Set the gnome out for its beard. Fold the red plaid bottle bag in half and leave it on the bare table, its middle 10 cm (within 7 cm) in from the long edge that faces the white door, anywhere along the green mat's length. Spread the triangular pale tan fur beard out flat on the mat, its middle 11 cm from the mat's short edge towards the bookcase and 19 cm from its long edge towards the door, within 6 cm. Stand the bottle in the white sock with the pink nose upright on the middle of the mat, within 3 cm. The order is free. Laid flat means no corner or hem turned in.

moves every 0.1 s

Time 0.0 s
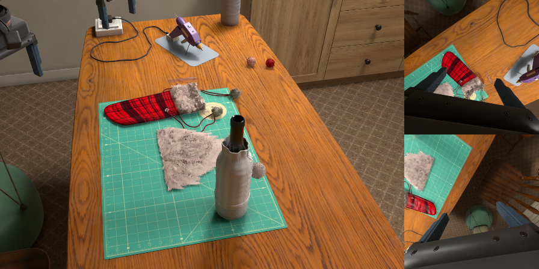C542 R407624424500600500445500417110e298585362 L439649547500600500555500584110e400613666

R498499500 L498498500
L500501498500497500500
L502504496500492500494
L505509494500486500500
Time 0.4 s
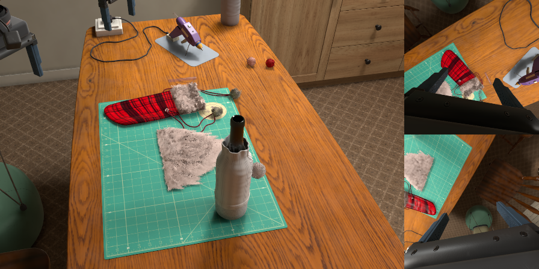C542 R407624424500600500445500417110e298585362 L440651546500600500548500588104e401613665

L506512491500481500496
L507514490500478500500
L507514490500475499496
L507515490500474499500e509495489
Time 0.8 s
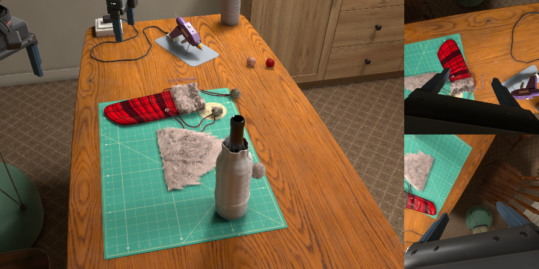C542 R407624424500600500445500417110e298585362 L444657542500600500516500599096e404613662

L507513491500475500496
L507512491500475500500
L506512491500475500497
L506512491500475499500
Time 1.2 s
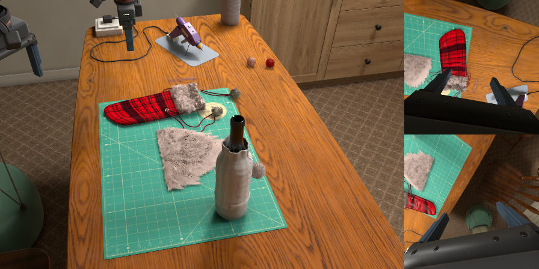C542 R407624424500600500445500417110e298585362 L447664538499600500479500598089e406612659

L506512492500474499497
L506511492500474500500e509496488
L506512492500475500496e509495487
L506512491500475499500e509496488
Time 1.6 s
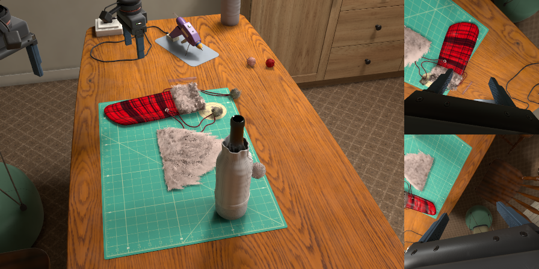C542 R407624424500600500445500417110e298585362 L450669535500600500444499583082e409611655

L506511491500475499497e510500487
L506511492500474500500e510499486
L506512492500474500496e510498485
L506511492499475499500e509498486
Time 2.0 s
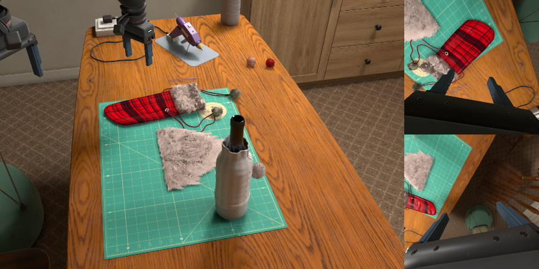C542 R407624424500600500445500417110e298585362 L454675531500600500417500556075e412610651

L506511492500475499497
L506512492500475500500
L506513491500475500496
L507514490500475500500
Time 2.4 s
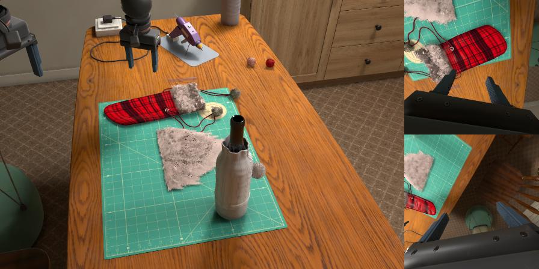C542 R407624424500600500445500417110e298585362 L457681528500600500402500522068e415611647

L507515490500475499496e511499482
L508519491500474499500e511499482
L507522490499475499497e511502482
L507529491500477500500e513506479
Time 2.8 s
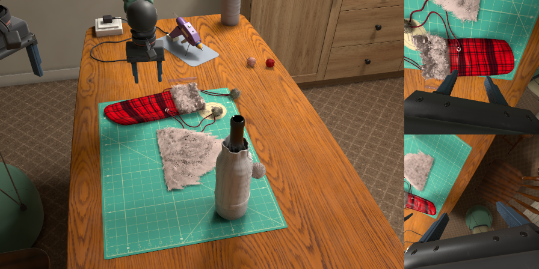C542 R407624424500600500445500417110e298585362 L460691524500600500401500485061e418610642

L506533492500481500500e513509479
L504536493500486500500e512510481
L502536497500492499500e510510484
L500530499
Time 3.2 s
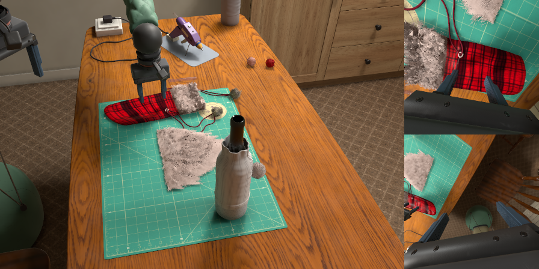C542 R407624424500600500445500417110e298585362 L463707522500600501405500468061e421614636

L499522499499499500500
L499513499
L499504500
hold
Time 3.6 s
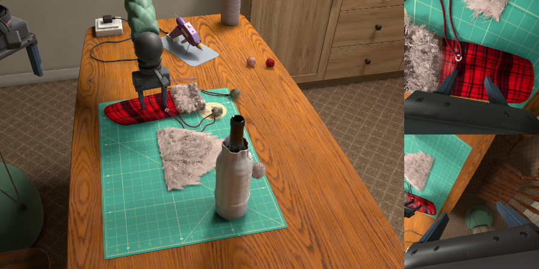C542 R407624424500600500445500417110e298585362 L463712522500600500405500467061e422616635

hold
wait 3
L498497500
L497496500
hold
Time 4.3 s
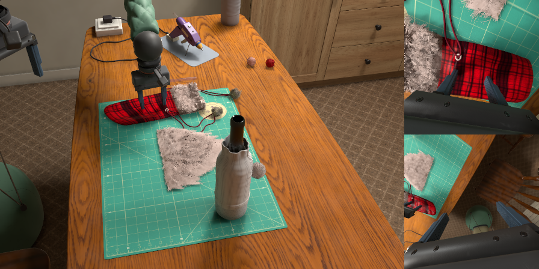C542 R407624424500600500445500417110e298585362 L462711522500600500405500467061e422616635

hold
hold
L499500500
L499503500
L499506500
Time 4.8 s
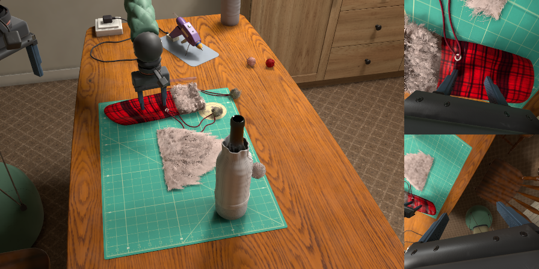C542 R407624424500600500445500417110e298585362 L462712522500600500405500467061e422617635

L499507499
L499506500500500499497
L499505500500500500496
L499503500500500500509
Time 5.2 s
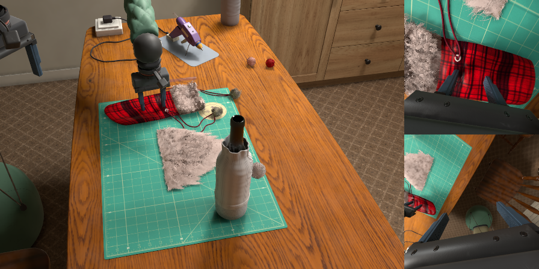C542 R407624424500600500445500417110e298585362 L462713521500600500405500467057e423617635

L499502500
L499502500500500500490
L499501499500500500490
L499501498500500500490
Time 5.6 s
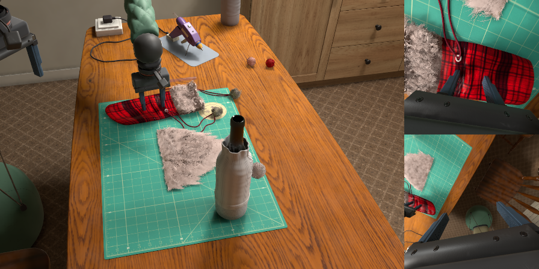C542 R407624424500600500445500417110e298585362 L462713521500600500405500467048e423617635

L500501498500500500490
L500500498500500500490
L500500498500500499490
L499501498500500499490
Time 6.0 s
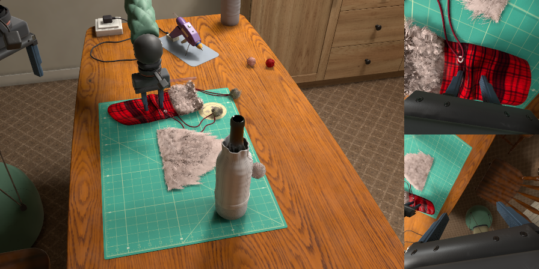C542 R407624424500600500445500417110e298585362 L463713520500600500405500467039e423617634

L499501499500500500490
L499501499500500500490
L499501499500500500490
L499501499500500500490
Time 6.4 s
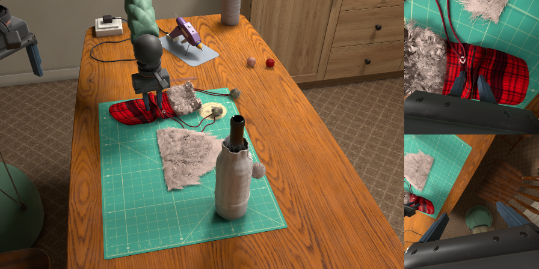C542 R407624424500600500445500417110e298585362 L463713520500600500405500468030e423617633

L499501500500500500490
L499501500500500500490
L499501500500500500490
L499501500500500500490
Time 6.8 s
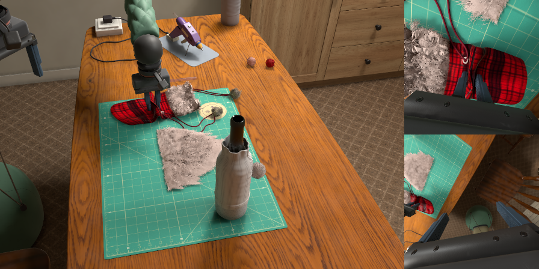C542 R407624424500600500445500417110e298585362 L463713520500600500405500468019e423617633

L499501500500500500490
L499501501500500500495
L499501501500500500495
hold
hold
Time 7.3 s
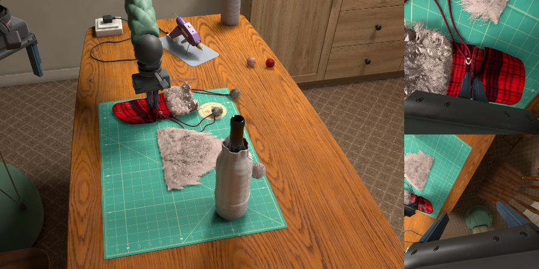C542 R407624424500600500445500417110e298585362 L463713520500600500405500468006e423617633

L500490500
L501477500500500500490
L503461499
L505450498500499499500e499485498
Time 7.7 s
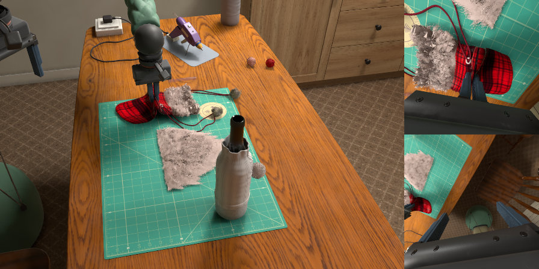C542 R407624424500600500445500417110e298585362 L464702520500600500405500468005e422615635

L511446496500497499500e501481492
R498498499 L519448494500495500500
L529454491500491500500
L537460489500488500500
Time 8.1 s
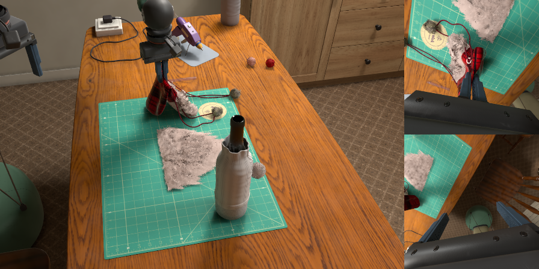C542 R407624424500600500445500417110e298585362 L474682517500600500409500459005e422608633

L543465487500485500500
L546470487500483499500e513487463
L547472487500483499500e513487460
L548470487500483499500
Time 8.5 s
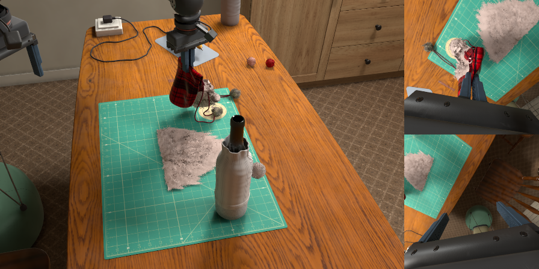C542 R407624424500600500445500417110e298585362 L494669511499600499421499438005e426602620

L547472487501483499500
L547473486500483499500
L548473485499483498500
L548475486498483498500e511497447
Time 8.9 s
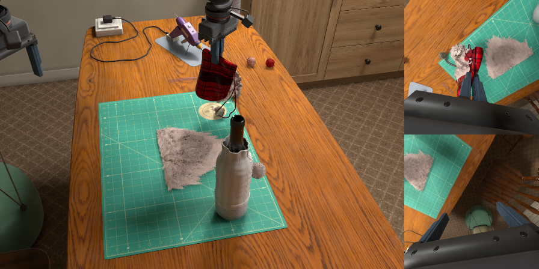C542 R407624424500600500445500417110e298585362 L515658505500600499439499421005e430599604

L545480485497483497500
L543484485494482496500
L539490485492483495500
L537494486490484493500
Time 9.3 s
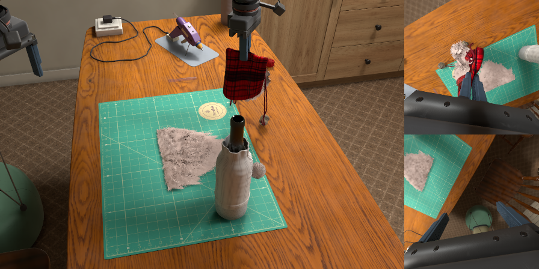C542 R407624424500600500445500417110e298585362 L533653499506599490459493409005e433598589

L533498486490485492500
L531499486489485493500
L529499486488486493500
L529501487488486492500
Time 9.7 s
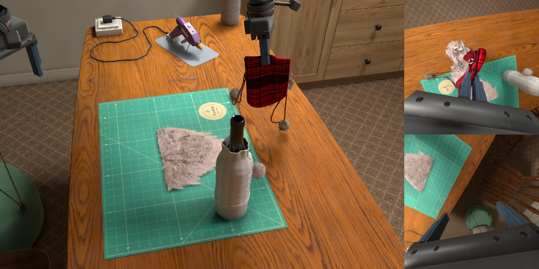C542 R407624424500600500445500417110e297585362 L547653493518595477478481404005e434602583

L529501487488486492500
L528501487488485492500
L528502488488485492500
L528502489488486493500e503518473
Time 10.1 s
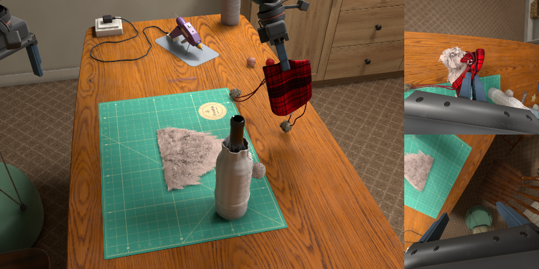C542 R407624424500600500445500417110e297585362 L560654487534588467495466406005e435606579

L528506492487486494500e504520472
L526511495486487495500
L522520503486489497500
L517530511486492500500
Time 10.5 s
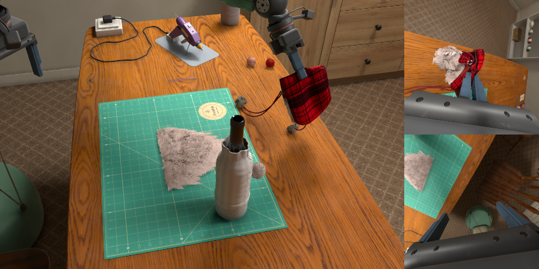C542 R407624424500600500445500417110e298585362 L571661487544579457509449415005e436613576

L509538520487496503500
L501542526489500506500
L495541530490503507500
L491537530490504507500
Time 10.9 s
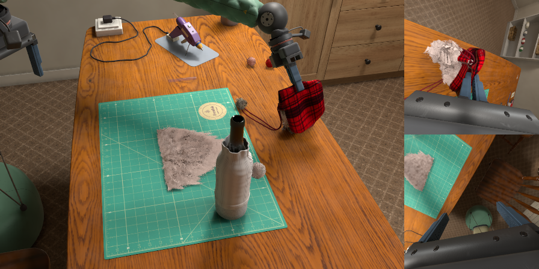C542 R407624424500600500445500417110e297585362 L572679498537575445513437424005e437626584

L490531531491504505500
L490526531491505504500
L490521531491505503500
L490519531491504502500
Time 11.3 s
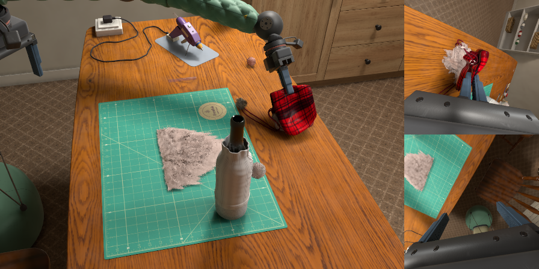C542 R407624424500600500445500417110e297585362 L569691511529569434512428431005e436638596

L490518532491503502500
L490518534491504502500
L491516533491504501500
L490516533490504501500
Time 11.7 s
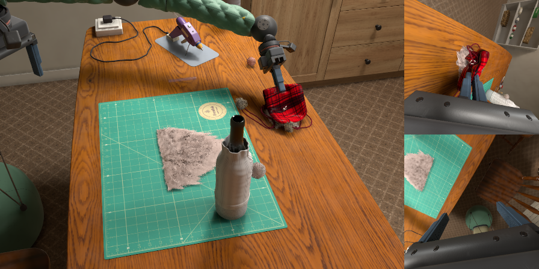C542 R407624424500600500445500417110e297585362 L566700525524560424511420440005e433647607

L490516533490504502500
L491516532491504502500
L492512525493503501500
L493508519495502500500
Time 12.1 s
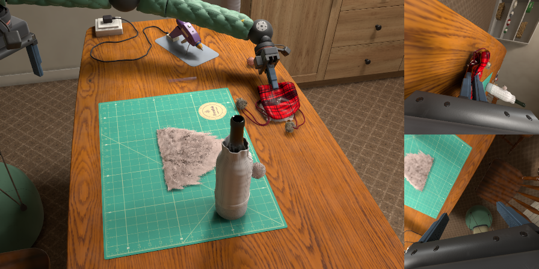C542 R407624424500600500445500417110e297585362 L563707538519551416510414450005e430655612

L495503510497501500500
hold
hold
hold
L497497500500500500519
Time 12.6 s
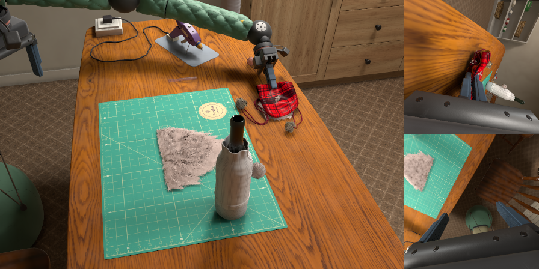C542 R407624424500600500445500417110e297585362 L563708539518550415510413451005e430656613

hold
L498497500
hold
hold
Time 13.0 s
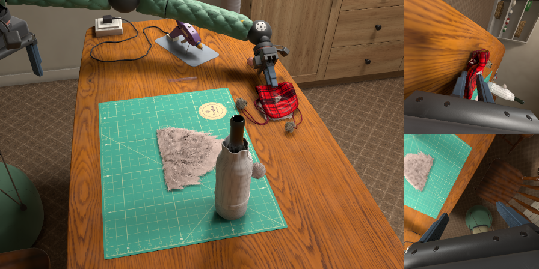C542 R407624424500600500445500417110e297585362 L563708539518550415510413451024e430656613

L496493505
L495487514500500500503
L495480520501496502500
L495478519503492505508
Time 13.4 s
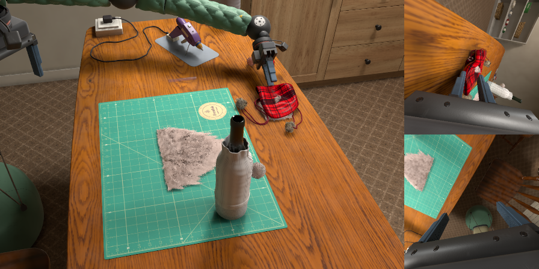C542 R407624424500600500445500417110e297585362 L562704544519551416512414451027e428654619

L496480512506485509500e497481516
L499484503508479513507e500475509
L500487497509476515500
L500489496509474516507
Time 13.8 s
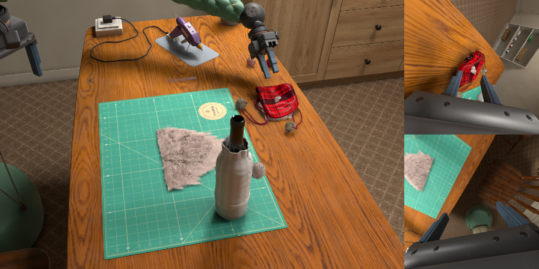C542 R407624424500600500445500417110e297585362 L561698546531563429540424450042e426642629

R499499500 L500490497509474515500
L500491497509474515504
L499493496509474516500
L499496496510474516500
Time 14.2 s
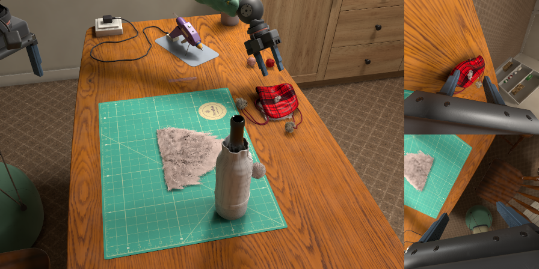C542 R407624424500600500445500417110e297585362 L562695546537579452573443463053e427630626

L499499495510474516500
L498501494509474516500
L498504493509474516500
R499498501 L498506493510474516500
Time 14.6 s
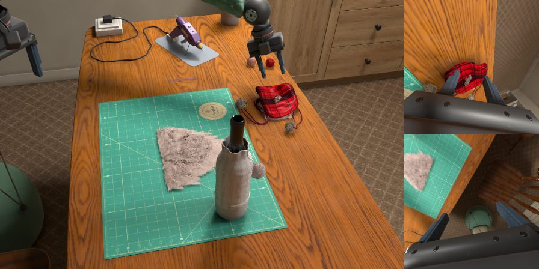C542 R407624424500600500445500417110e297585362 L562697543531592477593466489053e432622611

L497509492509476515500
L496512493508479514500
R498499500 L496517495506483511500
L496520496504489506500
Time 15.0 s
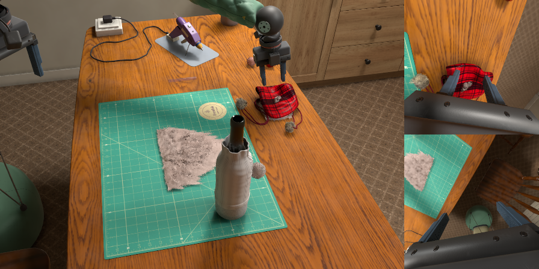C542 R407624424500600500445500417110e298585362 L562703541516599495598485516053e436624591

L497521499502495503500
L497518500
R498498500 L497511500
hold
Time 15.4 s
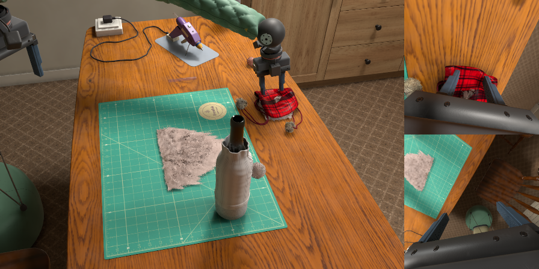C542 R407624424500600500445500417110e297585362 L562711540513599497597488520053e437629587

hold
hold
R511500499499499498500 L498487500
R524501498498498495495 L497474499501500500503
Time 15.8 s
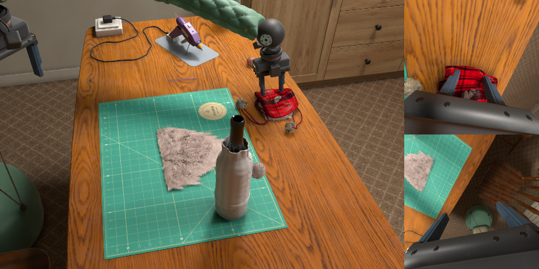C542 R409624424501600499445500416110e298585362 L562710540513599498597488520053e437629586

R538502498497497492500 L494461494501504499500e500486490
R547502497496495490496 L488457487501509499506e500480493
R553502496496495489500 L481464478502516499500
R556503496496495489497e535508522 L475480469503523499503
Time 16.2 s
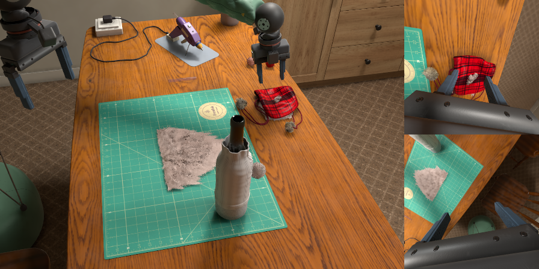C542 R428626423513599495450502413103e308587368 L558695535514599498599486507059e436617591

R558504495495495488500e535507524 L473491465503526498500
R559503496495495488496 L474495466503527498503
R557502496495494487500 L475497469504527499500
R556502496495494487500e533514524 L476497469504526499503
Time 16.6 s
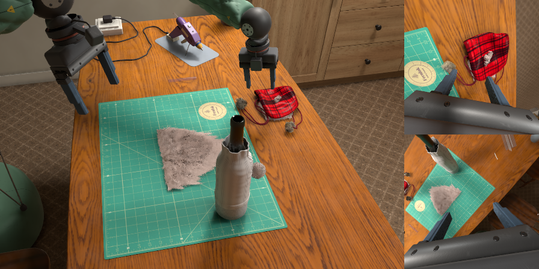C542 R453628421529595490458504409096e320589376 L547693521516599497593484468065e435613594

R556501496495495487497e534513527 L476497470503526499500
R556501497495495488494e536515530 L477496471503526498500
R556502497495495488500e536519531 L478497473503526498500
R557502496495495487497e537520533 L478497472503526499505
